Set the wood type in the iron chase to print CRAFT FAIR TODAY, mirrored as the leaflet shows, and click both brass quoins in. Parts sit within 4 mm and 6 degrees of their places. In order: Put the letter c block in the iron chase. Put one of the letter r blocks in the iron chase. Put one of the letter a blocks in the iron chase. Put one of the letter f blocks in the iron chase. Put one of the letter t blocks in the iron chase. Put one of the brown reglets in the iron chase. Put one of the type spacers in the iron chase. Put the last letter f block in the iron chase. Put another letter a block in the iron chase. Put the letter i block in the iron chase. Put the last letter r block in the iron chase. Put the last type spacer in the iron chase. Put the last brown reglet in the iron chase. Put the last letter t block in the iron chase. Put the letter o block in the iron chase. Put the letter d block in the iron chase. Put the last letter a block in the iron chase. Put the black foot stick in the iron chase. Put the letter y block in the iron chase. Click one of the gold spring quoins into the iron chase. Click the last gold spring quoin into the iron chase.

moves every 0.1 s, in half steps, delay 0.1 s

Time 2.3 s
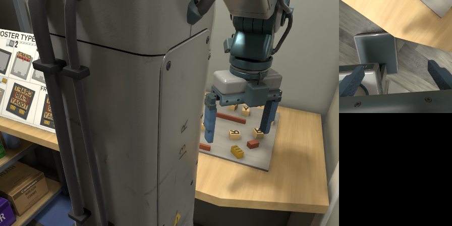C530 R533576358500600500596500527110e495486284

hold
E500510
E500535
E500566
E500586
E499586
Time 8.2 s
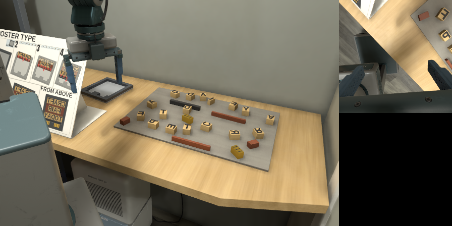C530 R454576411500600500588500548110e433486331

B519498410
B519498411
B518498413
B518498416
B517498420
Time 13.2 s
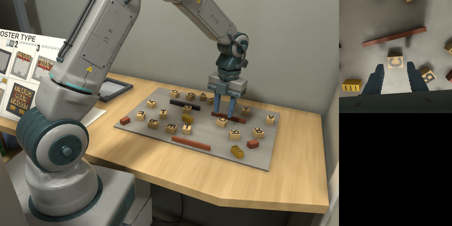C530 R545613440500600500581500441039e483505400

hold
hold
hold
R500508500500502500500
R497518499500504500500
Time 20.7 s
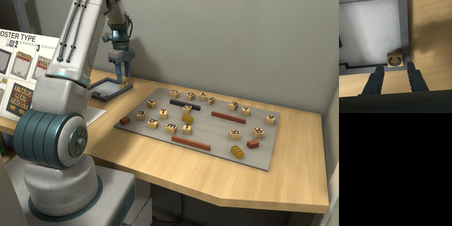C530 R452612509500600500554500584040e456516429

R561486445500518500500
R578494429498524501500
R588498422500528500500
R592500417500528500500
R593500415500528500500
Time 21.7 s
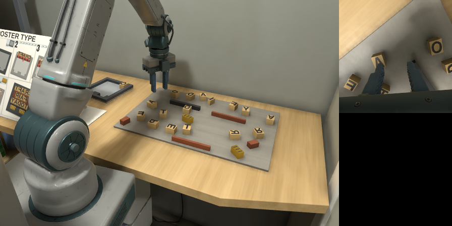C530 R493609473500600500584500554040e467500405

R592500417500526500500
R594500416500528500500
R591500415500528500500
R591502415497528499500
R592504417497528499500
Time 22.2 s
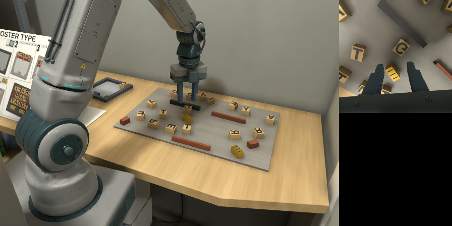C530 R517609452500600501595500531040e473498395

R592508417500528500500
R592510417500528500500
R588512419500526500500
R577512432500522500500
R561512445499518498500
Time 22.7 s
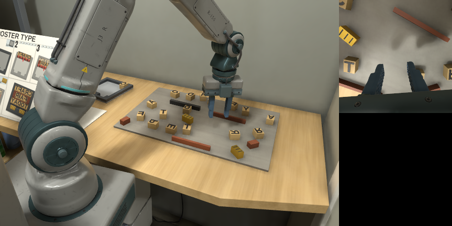C530 R541611431499600500600501507040e482500390

R541508462499512498500
R521506480499508498500
R509504491
hold
hold
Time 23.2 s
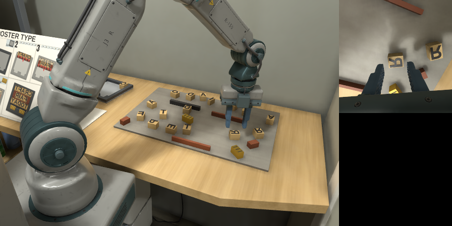C530 R551613422500600500600500496040e487503388

hold
R501508502
R501518502
R501526502
R500528500
R500522500
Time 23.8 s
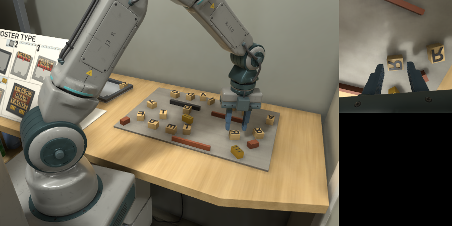C530 R551616422500600499600500497040e489504389

R500516500
hold
hold
R500500500
R500500500500500500495
R500502500
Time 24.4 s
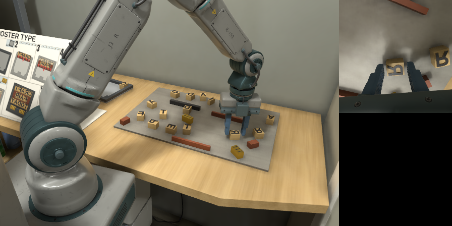C530 R551620422500600500600500497040e490505390

hold
hold
R500500500500500500491
hold
hold
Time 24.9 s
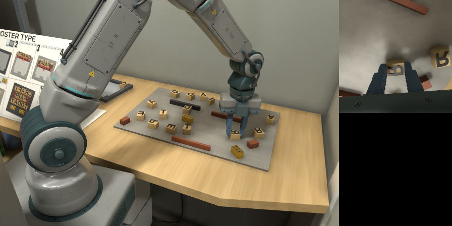C530 R551620422500600500600500497030e490505390

hold
R498492501500500500496
R498482501
R500468500
R500460500
R493454504500498500500
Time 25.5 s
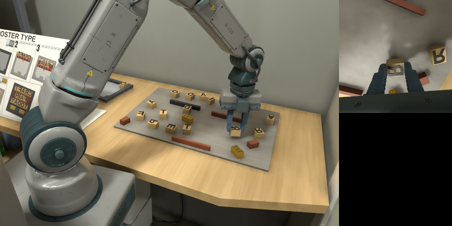C530 R551616422500600500600500497030e489504390

R484456513500496500500
R466464529500490500500
R446478547501484502500
R426488564500480500500
R412496578500476500500
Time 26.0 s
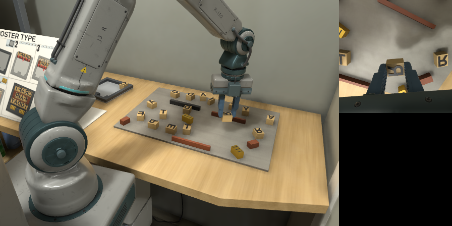C530 R543607429500600500600500505030e482500388

R405500585500472500500
R403502586501472502500
R403500586501472502500
R402500588500472500500
R401500587500472500500
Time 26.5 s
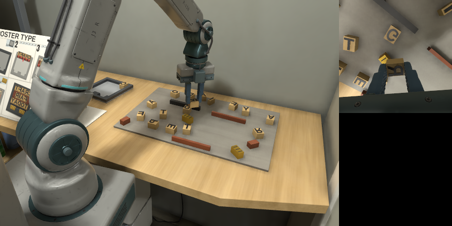C530 R518607451500600500596500529030e472497394

R401500587500472500500
R403500586501472502500
R404500587500472500500
R404500587500472500500
R402500588500472500500
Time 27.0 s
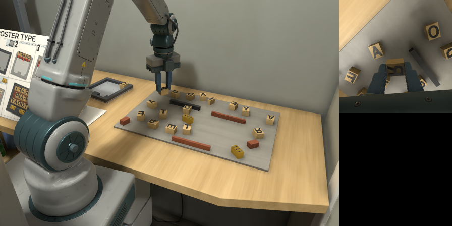C530 R492607473500600500585500552030e466499403

R403502586501472502500
R401506587501472502500
R401510587500472500500
R401514587502472499500
R406516584502474499500
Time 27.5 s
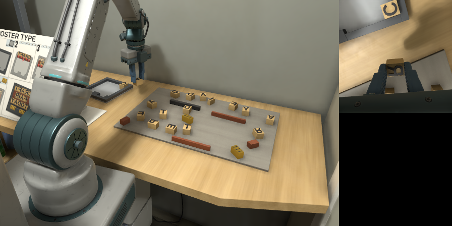C530 R465608495500600499569501572030e460506417

R412518578500474500500
R427518564500478500500
R445516550503484501500
R466510529503490501500
R483506516
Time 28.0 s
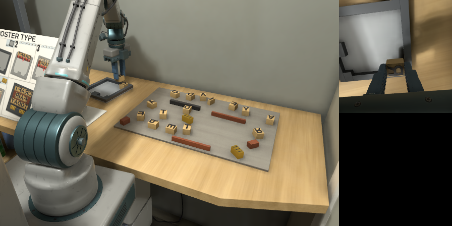C530 R446613512500600500554500584030e454517431

R496504505
hold
R502500499
hold
R500500500
R499506498
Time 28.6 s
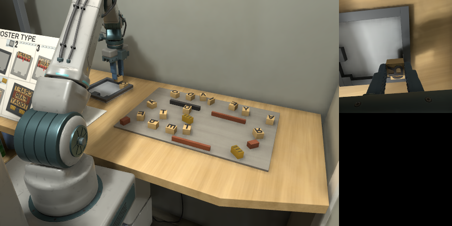C530 R445613513500600500553500585030e453519432

R501512497
R502520499
R501526502
R500526500
R500520500
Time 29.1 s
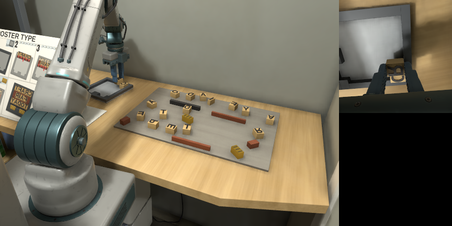C530 R445617513500600500553500585030e453520433

R500512500
hold
R504502500
R507500501
hold
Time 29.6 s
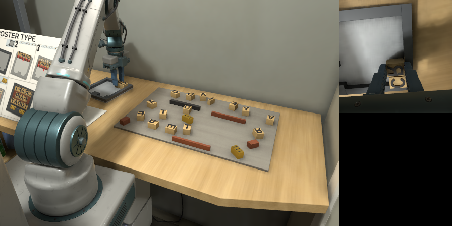C530 R445620513500600500553500585030e453521434

hold
hold
R500500500500500500510
R500500500500500500504
hold
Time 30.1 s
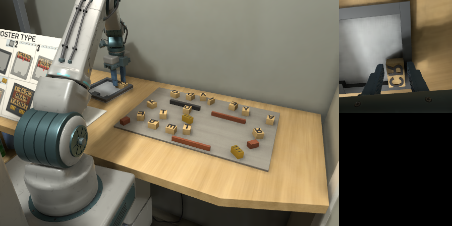C530 R446620513500600500553500585040e454521435

hold
R500496500
R500490500
R500480500
R500470500
R504462498500500500506
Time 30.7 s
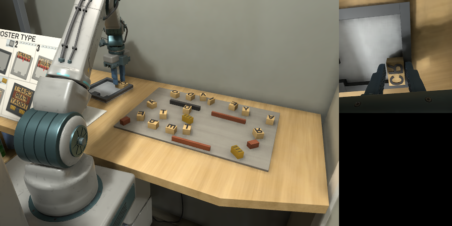C530 R446618513500600500553500585034e454520434

R512458496500498500500
R529464491500494500500
R552474484500490500500
R576486473500488500500
R596494467500484500500
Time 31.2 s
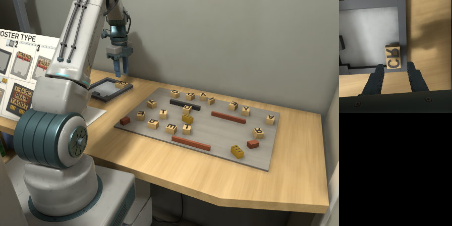C530 R452609511500600500550500587040e456516430

R608498465498482501500
R613500465498480501500
R614502462500480500500
R614500462499480498500
R615500461499480498500
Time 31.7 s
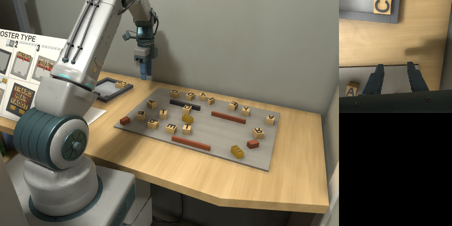C530 R479609503499600500535500594040e469514423

R615502464500480500500
R614506462500480500500
R614508462500480500500
R612512463500480500500
R608512465500482500500
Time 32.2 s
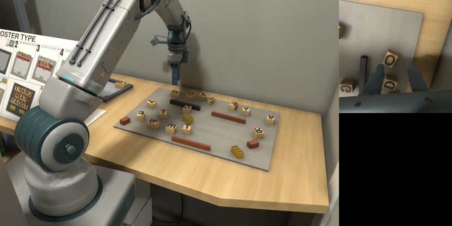C530 R509610494500600500518500598040e483516416

R595512470500484500500
R575510476499486498500
R552510483499490498500
R528506492
R512504496500498500500
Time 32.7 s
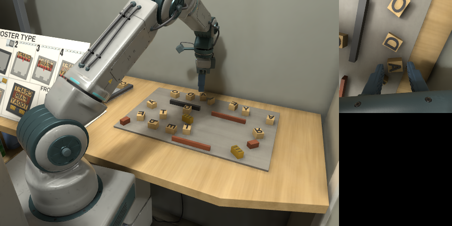C530 R531613487500600500504500600040e494522413

hold
R500500500
hold
hold
R500508500
R501518502
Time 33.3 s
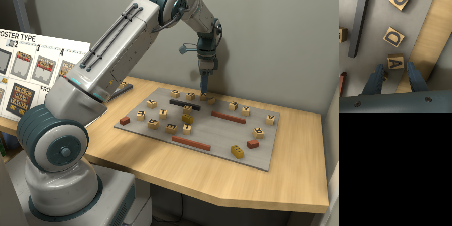C530 R533613486500600500503500600040e495522413

R501526502500502500500
R500526500
R500524500
R500518500
hold
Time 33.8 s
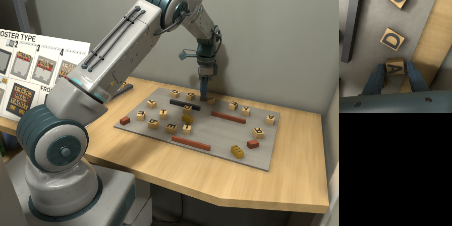C530 R533619487500600500504500600040e496525414

hold
hold
R500500500500500500495
R500502500
hold
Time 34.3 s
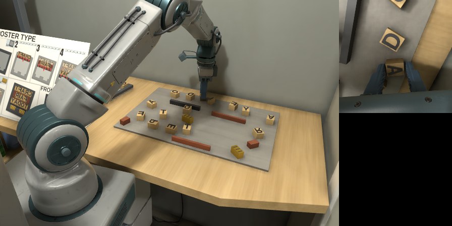C530 R533620487500600500504500600035e496525415

hold
R500500500500500500491
hold
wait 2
R500492500500500500496
R500482500
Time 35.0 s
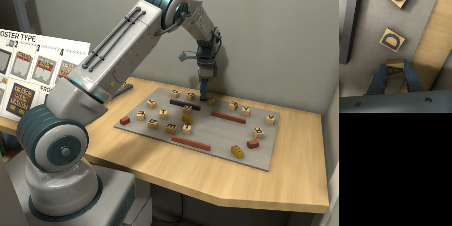C530 R533620487500600500504500600030e496525415

R500468500
R497460499
R492454502
R480456506500502500500
R458464515500508500500
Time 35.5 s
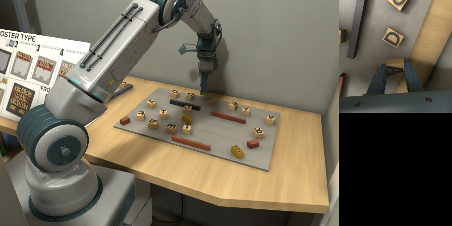C530 R532612487500600500504500600030e494522413

R433476522500512500500
R408488531500514500500
R390496536500518500500
R381500540500520500500
R378500540500520500500
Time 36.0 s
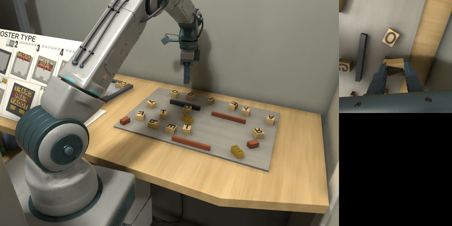C530 R514607493500600500515500599030e484516415

R377500541500520500500
R377500541501520502500
R378502542501518502500
R379504541500518500500
R379510541500520500500
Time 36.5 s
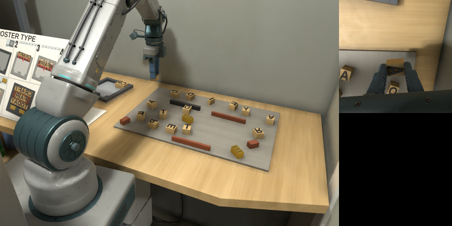C530 R481607503500600500532500595030e470514422

R378514540500520500500
R380518539501520502500
R388518537501518502500
R410516532502514499500
R433516524502510499500
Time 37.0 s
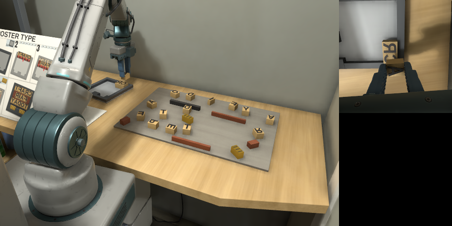C530 R450611513500600500548501587030e456518431

R459512513500506500500
R479508507
R495502503501502502500
hold
hold
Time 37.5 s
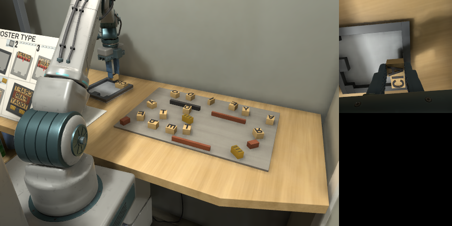C530 R440613516500600500553500585030e450521435

R500500500
hold
R500506500499500498500
R500514500
R500522500
R499526498
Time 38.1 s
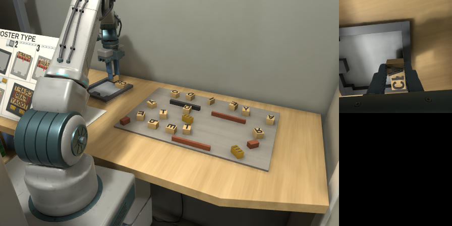C530 R440615516500600500553500585030e450521435

R499524498
R500520500
R501512502
hold
R504502500
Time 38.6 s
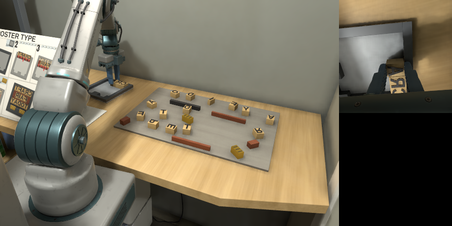C530 R440620516500600500553500585030e450523437

R507500501
hold
hold
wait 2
R500500500500500500510
R500500500502500499504
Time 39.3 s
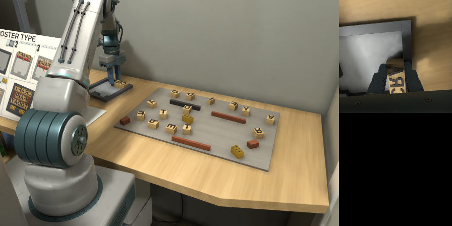C530 R441620516500600499553500585030e451524437

hold
R500500500500500500500
hold
R500494500
R499486498
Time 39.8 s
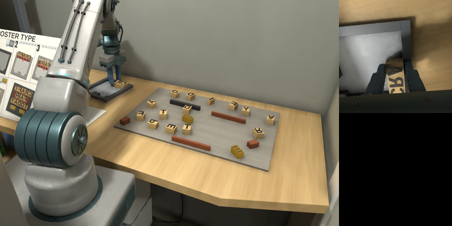C530 R441620516500600500553500585034e451524437

R500472500
R502464499500500500506
R505460493
R509462482500496500500
R519470463500492500500
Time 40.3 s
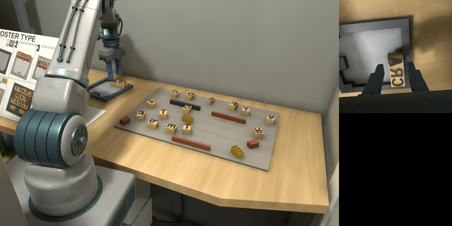C530 R441613515500600500553500585040e451521435

R528478442500490500500
R539488420500488500500
R547496405500484500500
R551500396498482501500
R552500393498480501500
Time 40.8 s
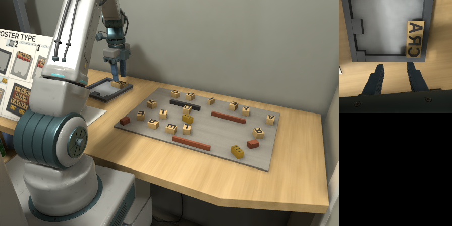C530 R451609497500600501543499590040e455508421

R552502393498482501500
R552504393500482500500
R550506394500482500500
R550510394498482501500
R549512397497482499500
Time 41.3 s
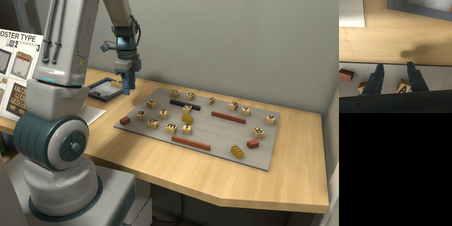C530 R464610469500600501527499596040e459497401

R547512405497482499500
R537510421500486500500
R529510439500490500500
R519508463
R509506482498496501500
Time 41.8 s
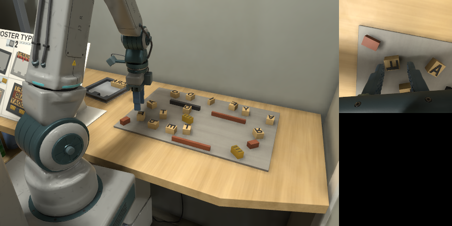C530 R475613449500600500515500599040e459492388

hold
hold
R500500500
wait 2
R501508502500498500500
R499518503500494500500
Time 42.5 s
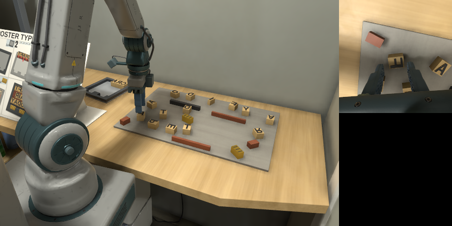C530 R475613448500600500513500599040e459491387

R499526503
R498526501499496498500
R500522500
R500516500
hold
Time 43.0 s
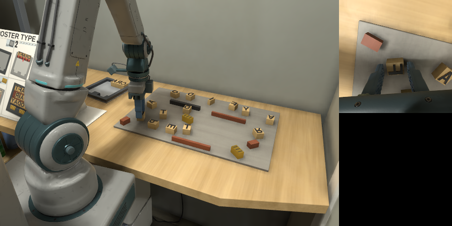C530 R475619448500600499510500600040e462493391

hold
hold
R500500500500500500495
R500502500
hold
hold
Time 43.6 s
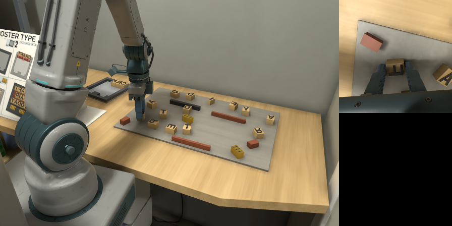C530 R475620448500600500510500600035e462494392

R500500500500500500491
hold
hold
hold
R500492500501500502496
R500482500
